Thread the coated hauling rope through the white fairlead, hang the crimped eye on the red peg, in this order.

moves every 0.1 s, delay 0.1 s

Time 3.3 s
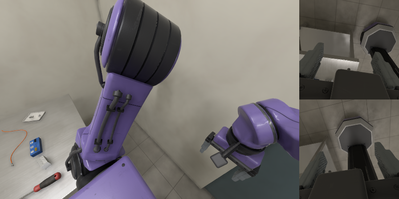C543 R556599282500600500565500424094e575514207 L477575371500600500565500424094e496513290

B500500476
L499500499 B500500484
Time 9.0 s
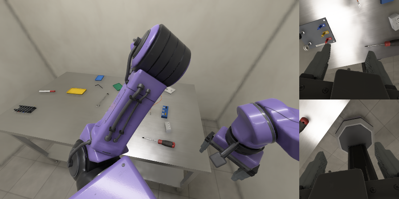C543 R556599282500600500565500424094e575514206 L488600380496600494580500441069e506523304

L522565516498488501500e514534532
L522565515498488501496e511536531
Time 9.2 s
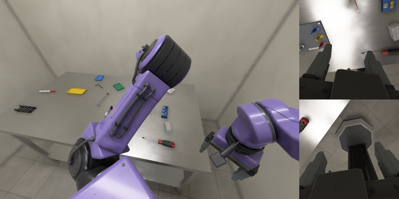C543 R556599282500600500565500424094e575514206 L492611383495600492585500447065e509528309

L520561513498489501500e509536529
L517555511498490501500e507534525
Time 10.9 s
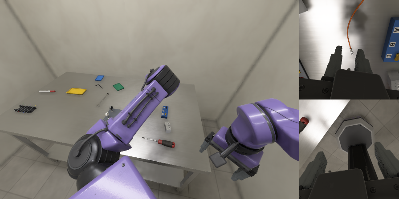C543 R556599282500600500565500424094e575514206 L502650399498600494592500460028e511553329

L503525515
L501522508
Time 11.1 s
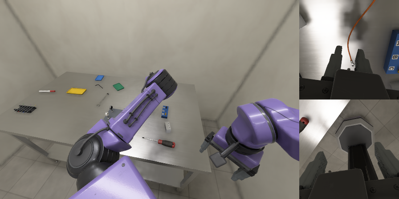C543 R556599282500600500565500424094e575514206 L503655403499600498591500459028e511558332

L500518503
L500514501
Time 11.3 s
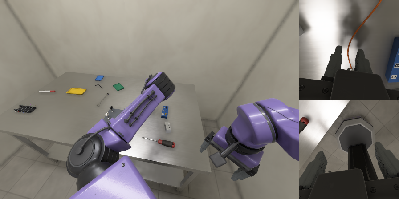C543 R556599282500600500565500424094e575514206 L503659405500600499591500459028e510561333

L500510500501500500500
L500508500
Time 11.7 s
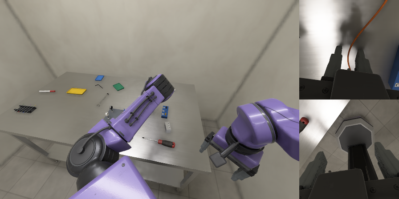C543 R556599282500600500565500424094e575514206 L503663405500600500591500459028e510563334

hold
hold
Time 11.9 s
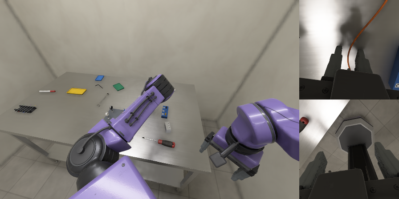C543 R556599283500600500565500424094e575514207 L503663405500600500591500459028e510564335

L500502500500500500492
L500501500500500500472
hold
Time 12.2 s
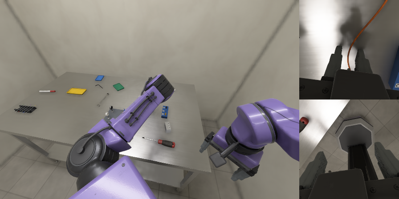C543 R556599283500600500565500424094e575514207 L503663405500600500591500459027e510563335

L500501501500500500509
hold
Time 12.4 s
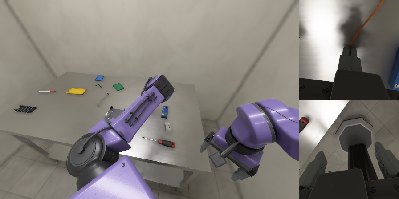C543 R556599283500600500565500424094e575514207 L503663405500600500591500459002e510563334

hold
hold
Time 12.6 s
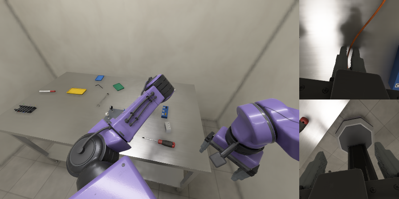C543 R556599283500600500565500424094e575514206 L503663405500600500591500459011e510563334

hold
hold
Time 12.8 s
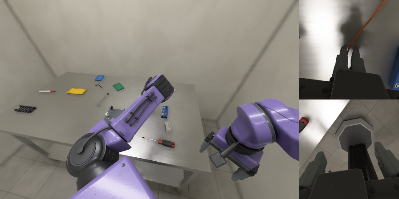C543 R556599283500600500565500424094e575514206 L503663405500600500591500459011e510563334

L500500500500500500489
hold
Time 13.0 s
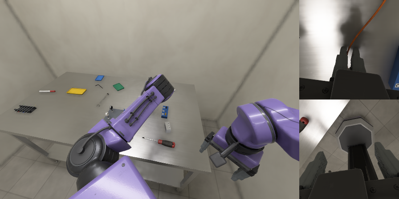C543 R556599283500600500565500424094e575514206 L503663405500600500591500459011e510563334

hold
hold
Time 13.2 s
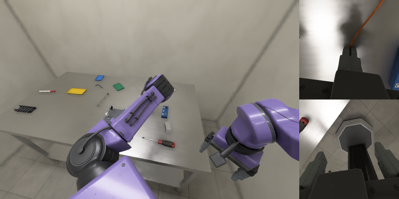C543 R556599282500600500565500424094e575514206 L503663405500600500591500459002e509563334

L500499500
L500494500
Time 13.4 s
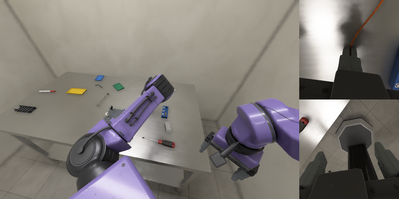C543 R556599282500600500565500424094e575514206 L503663405500600500591500459002e510563334

L500487500
L499478501
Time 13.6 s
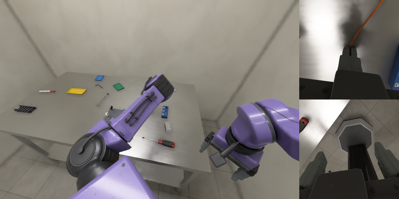C543 R556599282500600500565500424094e575514206 L503662405500600500591500459002e510562334

L497470501500498500500
L493462502500494500500
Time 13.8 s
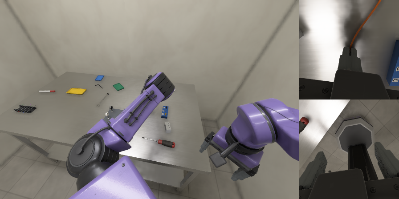C543 R556599282500600500565500424094e575514206 L503658405500600500591500459002e510561334

L489456504500490500500
L485448506499486500500e493475495
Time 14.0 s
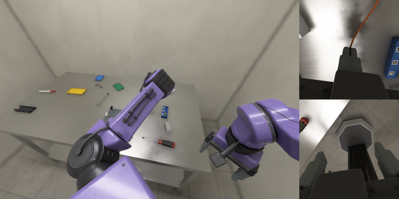C543 R556599282500600500565500424094e575514206 L502652406500600500593500462002e509557333

L482442507499484500500e491474495
L481439507499483500500e489474496
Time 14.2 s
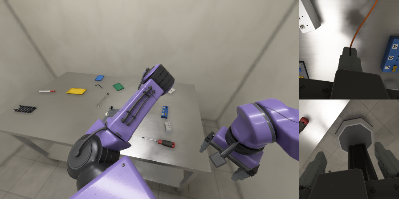C543 R556599282500600500565500424094e575514206 L500643407500600500595500470002e508553332

L480438507499483500500e486474496
L479437507499482500500e483475498
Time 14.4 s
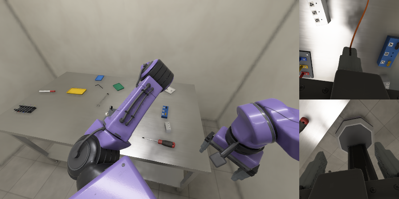C543 R556599282500600500565500424094e575514206 L496633408500600499598500479002e506548331

L479437508499482500500e482477499
L479437508499482500500
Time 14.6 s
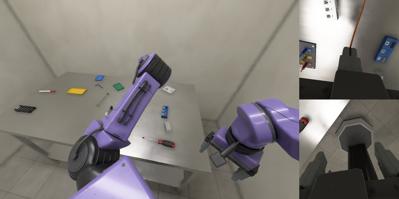C543 R556599282500600500565500424094e575514206 L492620410500600499600499492002e502542330

L480438508499483500500
L480438507499483500500
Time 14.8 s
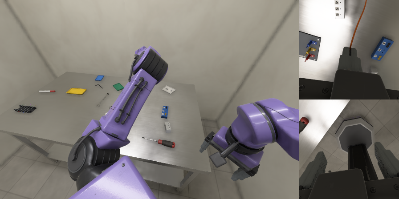C543 R556599282500600500565500424094e575514206 L489612411501600498600499500002e501540330

L480439507499483500500
L482445506499484500500
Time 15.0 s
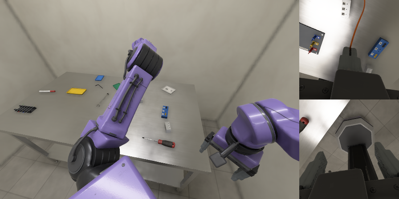C543 R556599282500600500565500424094e575514206 L486602412501600498599499510002e497537330

L484453506499487500500e480494505
L488465504499490501500
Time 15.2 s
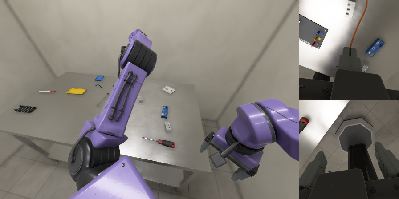C543 R556599282500600500565500424094e575514206 L483590413501600498598499521002e490533331

L492477503499493501500
L497487502
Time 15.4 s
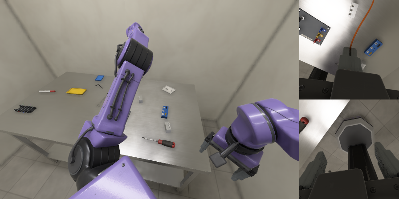C543 R556599282500600500565500424094e575514206 L481587414501600497597500525002e489533331

hold
hold
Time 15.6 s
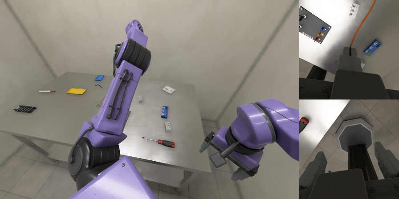C543 R556599282500600500565500424094e575514206 L480585414501600497596500527002e488533332

hold
hold
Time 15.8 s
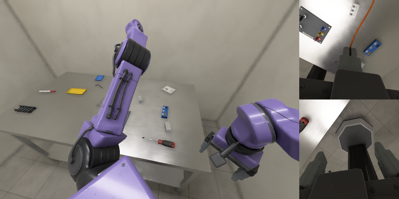C543 R556599282500600500565500424094e575514206 L480584414501600497596500527002e488533332

B500500502
B500500511
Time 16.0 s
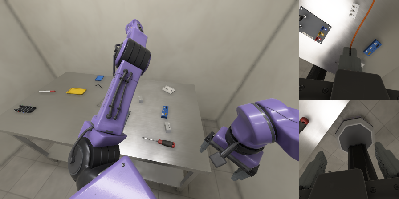C543 R556599282500600500565500424094e575514206 L480584414501600497596500527002e488533332

B500500525
L497500500 B500500541
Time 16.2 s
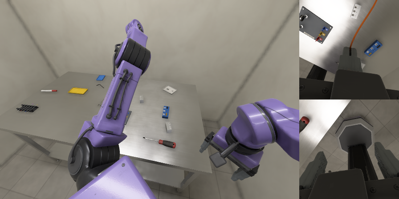C543 R556599283500600500565500424094e574514206 L480584414500600497596501527002e488533332

R498500501 L496501500500500499500 B500500554
B500500563
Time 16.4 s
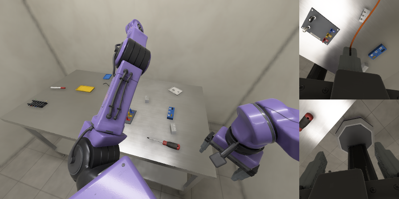C543 R556599283500600500565500424094e574514205 L480584414500600497596501527002e490533332

R498500501 L498500500 B500500570
L499499500 B500500574
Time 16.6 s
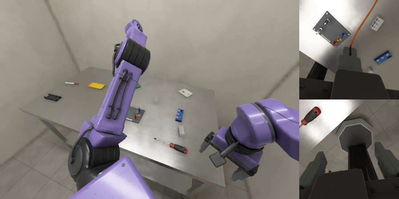C543 R556599283500600500565500424094e574514204 L480585414501600497596500527002e490533332

B500500574
B500500570
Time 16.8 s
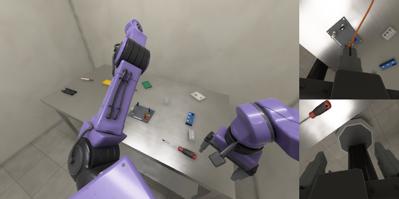C543 R556599283500600500565500424094e574514204 L480584414501600497596500527002e490533332

B500500564
B500500556
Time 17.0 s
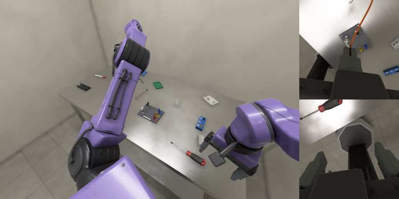C543 R556599283500600500565500424094e575514206 L480585414501600497596500527002e487533332

B500500544
L502499499 B500500530
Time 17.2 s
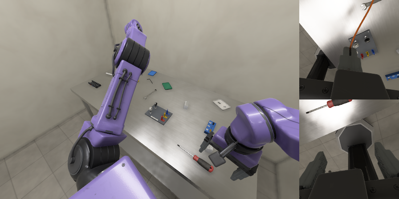C543 R556599283500600500565499424094e575514205 L480585414501600497596500527002e489533332

B500500514
R502500498 L504499499
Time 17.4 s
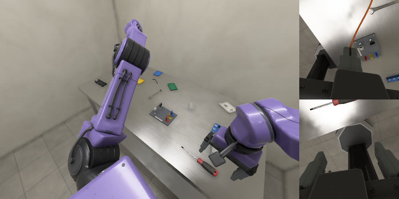C543 R556599283501600500565499424094e575514206 L480585414501600497596500527002e488533332

hold
hold
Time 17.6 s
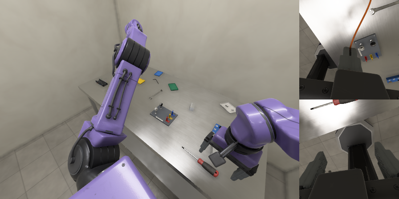C543 R556599282500600500564500424094e575514206 L480584414501600497596500527002e487533332

hold
hold
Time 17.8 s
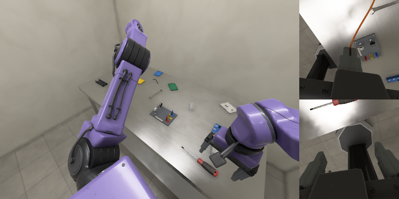C543 R556599282500600500564500424094e574514206 L480584414501600497596500527002e487533332

hold
hold
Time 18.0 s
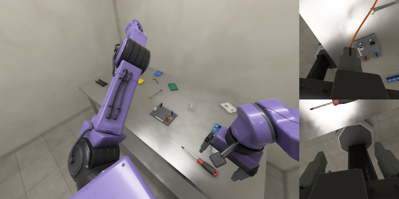C543 R556599282500600500565500424094e575514206 L480584414501600497596500527002e488533332

hold
hold
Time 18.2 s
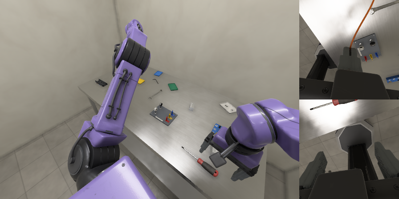C543 R556599282500600500565500424094e575514206 L480584414501600497596500527002e487533332

L500502499499496500500
L499504499498492499500
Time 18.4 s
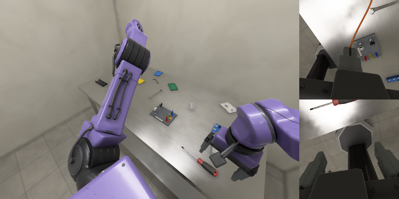C543 R556599282500600500565500424094e575514206 L480584414501600497596500528002e487533332

L499508498497486499500
L498511498496481498500
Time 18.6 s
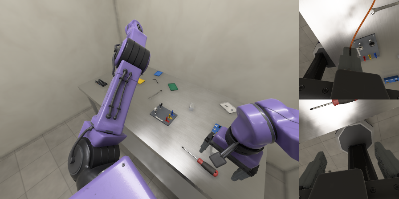C543 R556599282500600500565500424094e575514206 L480585414502600495594500534002e487534333

L499515497496480498500
L500519497496481498500
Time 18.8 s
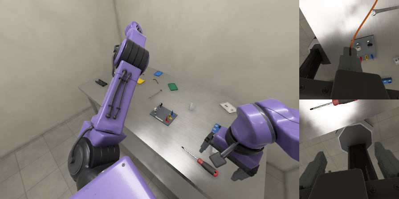C543 R556599282500600500565500424094e575514206 L480587413503600494590500543002e487534333

L503532496497487498500
L506545495499492499500e517511501
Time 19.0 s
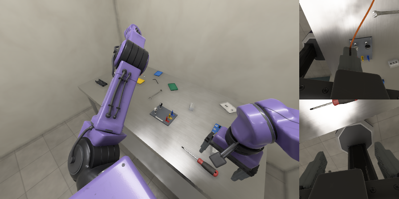C543 R556599282500600500565500424094e575514206 L480590413505600492585500552002e486535334

L509557494500496500500e523514500
L511563493500497500500e524518501
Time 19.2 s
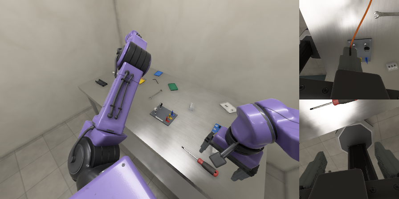C543 R556599282500600500565500424094e575514206 L481598412506599491583500556002e488536334

L512566493500497500500e521520503
L511567493e520523504
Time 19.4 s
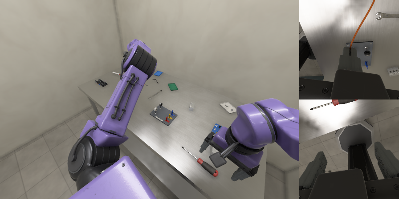C543 R556599282500600500565500424094e575514206 L483609411506599491582500557002e492539334

L511567493500498500500e518526505
L510566493500498500500e516528505
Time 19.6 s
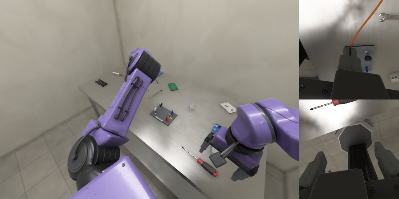C543 R556599282500600500565500424094e575514206 L485621410506599491581500558002e496543335

L510564493500498500500
L510559493500498500500
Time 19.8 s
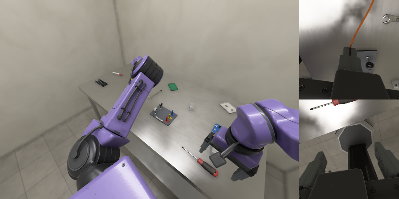C543 R556599282500600500565500424094e575514206 L487634409506599491581500559002e499550337

L511548492
L512536490
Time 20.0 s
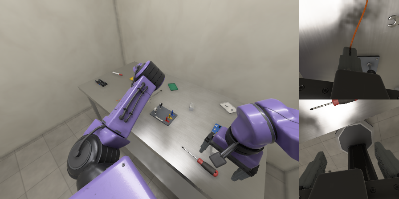C543 R556599282500600500565500424094e575514206 L488642408506599491580501560002e500552337

L513524489501499499500
L512516489
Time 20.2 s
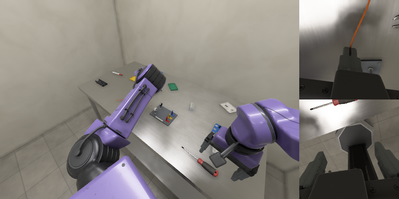C543 R556599282500600500565500424094e575514206 L491648406506599491580500560002e502555337

L509508493
hold
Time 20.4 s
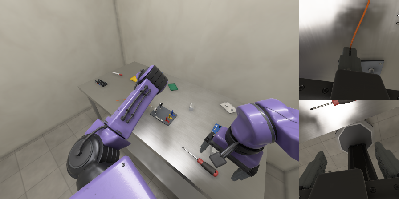C543 R556599282500600500565500424094e575514206 L492650404507599491580500561002e503556337

hold
hold
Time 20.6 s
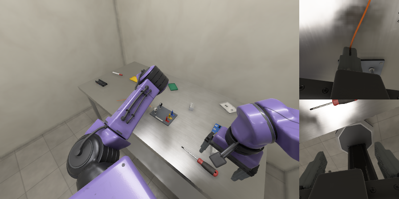C543 R556599282500600500565500424094e575514206 L493651404507599491579499561002e504556336

hold
hold
L503499497
